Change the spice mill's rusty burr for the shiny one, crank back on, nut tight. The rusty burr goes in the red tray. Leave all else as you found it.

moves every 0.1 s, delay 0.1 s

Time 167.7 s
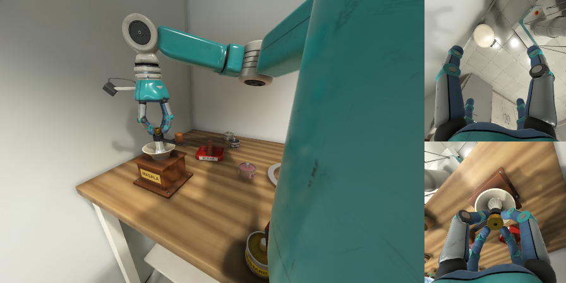C523 R460533346500600500503500600032t500477623i522500623m500523623r477500623e530491358 L384494156500600500552500585126t500573623i573500623m500427623r427500623e430451101 E441522

R501498499500445500500
R501498500500445500500i501500500
R501498500500446500500
R500499500500446500500
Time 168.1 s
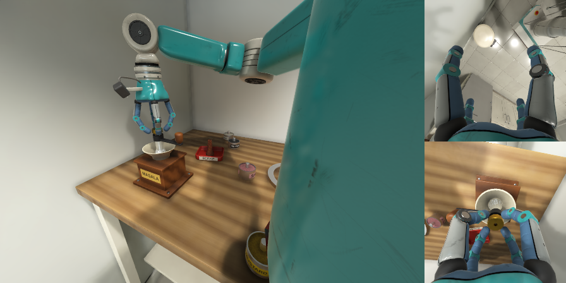C523 R460532346500600500438500578033t500477623i523500623m500523623r477500623e531490359 L384494156500600500552500585126t500573623i573500623m500427623r427500623e430451101 E441522

R500499500500445500500
R501499500500446500500
R501499499500446500500
R501499499500445500500e501493501
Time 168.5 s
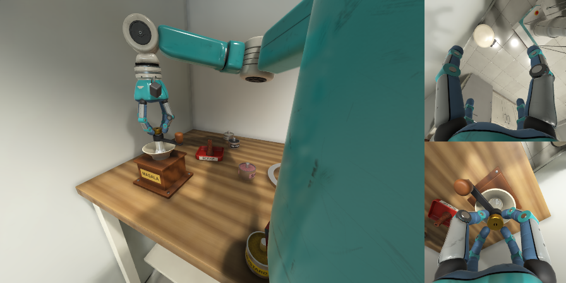C523 R460533346500600500400500509033t500477623i523500623m500523623r477500623e531489359 L384494156500600500552500585126t500573623i573500623m500427623r427500623e430451101 E441522

R500498500501446500500
R500498500501446500500
R501499500500449499500
R501499500500468499500
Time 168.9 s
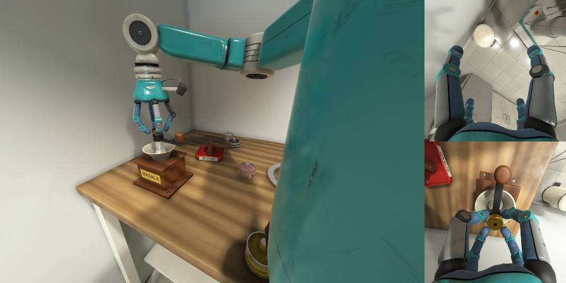C523 R460533346500600500427500431033t500477623i523500623m500523623r477500623e531487359 L384494156500600500552500585126t500573623i573500623m500427623r427500623e430451101 E441522

R501499500500488500500
hold
hold
R500498499500501500500t500504500i496500500m500496500r504500500
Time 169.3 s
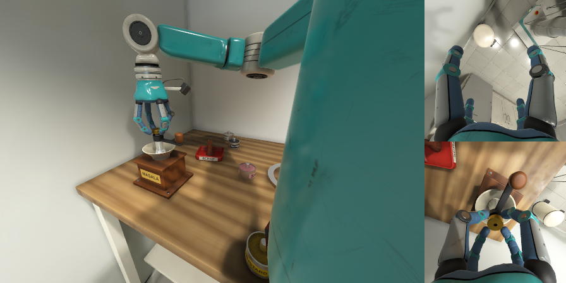C523 R460533346500600500430500428033t500477623i523500623m500523623r477500623e531487359 L384494156500600500552500585126t500573623i573500623m500427623r427500623e430451101 E441522

Rt500505500i495500500m500495500r505500500
Rr505500500
R501499500500502500500t500505500i495500500m500495500r506500500
R501499500500515500500t500499500i497500500m500499500r501500500
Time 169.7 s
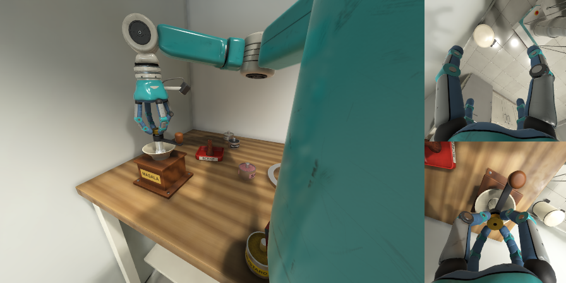C523 R460532346500600500427500431025t500481624i520500624m500520624r481500624e531487359 L384494156500600500552500585126t500573623i573500623m500427623r427500623e430451101 E441522

R501499500500528500500t500505497i492500496m500492496r508500496
R501499500500535500500t500510495i485500492m500484492r516500492
R501499500500536501500t500515493i480500489m500479489r521500488
R501498500500536501500t500513494i481500490m500480490
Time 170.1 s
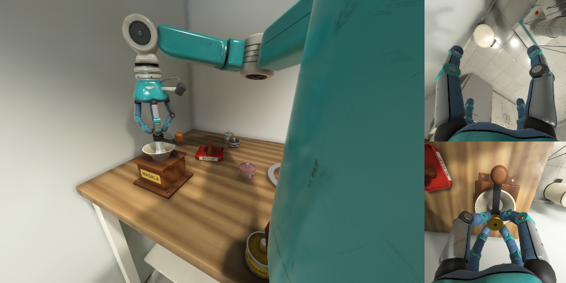C523 R460533346500600500405500469023t500482623i518500623m500519623r481500623e531488359 L384494156500600500552500585126t500573623i573500623m500427623r427500623e430451101 E441522

R501498500500535500500
R500498500500527500500
R501499500500494500500
Rm500480489
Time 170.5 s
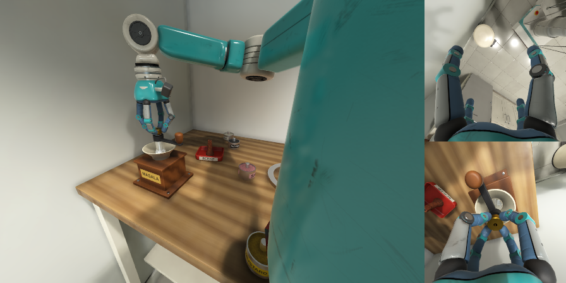C523 R460533346500600500401500490023t500482623i518500623m500519623r482500623e531488359 L384494156500600500552500585126t500573623i573500623m500427623r427500623e430451101 E441522

hold
hold
hold
R501499499500504500500t500516492i477500487m500475486r524500487
R501499499500508500500t500525484i465500474m500464472r535500473
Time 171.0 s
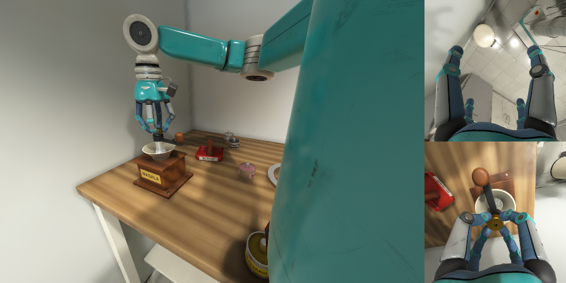C523 R460533346500600500401500489023t500482623i518500623m500519623r482500623e531488359 L384494156500600500552500585126t500573623i573500623m500427623r427500623e430451101 E441522

R501499499500510500500t500529478i460500465m500459463r541500464
R500498500500510500500
R500498500500509500500t500526481i463500469m500460466r539500468
R500498500500509501500t500521487i468501478m500467476r532501477
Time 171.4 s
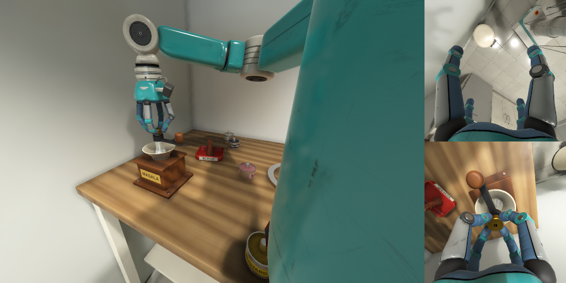C523 R460533346500600500400500505021t500483622i517500622m500518622r483500622e531488359 L384494156500600500552500585126t500573623i573500623m500427623r427500623e430451101 E441522

R501498500500509501500i468501477m500466476r533501477
R501498499500509500500t500525484i464501473m500463471r536501472
R500498500500507500500t500527481i462501468m500460466r539501467
R500498500500505500500t500528479i461501465m500459463r540501464
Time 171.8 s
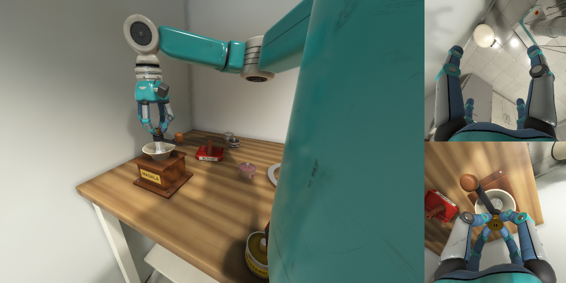C523 R460533346500600500401500516021t500483622i517500622m500518622r482500622e531489359 L384494156500600500552500585126t500573623i573500623m500427623r427500623e430451101 E441522

R501499499500500500500i461501465m500460464r540501465
Rr540501465
hold
hold
